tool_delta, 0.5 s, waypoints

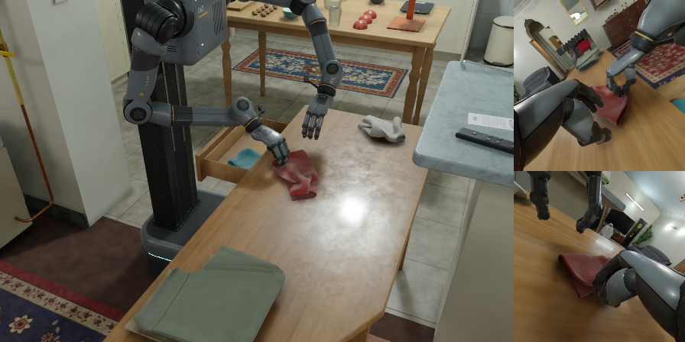R 69 920 1399, 27 95 -13, 69 -28 -67, 0, tips 18 48 118, 24 56 122, 6 60 123, -14 58 121. L 174 850 1471, -16 98 -13, 34 18 92, 44, tips 16 -17 124, 26 -77 125, 6 -77 124, -15 -77 121. Base. Camera 1657, -1 57 82, 100 1 0

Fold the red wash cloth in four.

R499502503492500499500t502518491i499486495m500491497r500497500 L500500500500500500501t500500500i500500500m500500500r500500500 B500500500
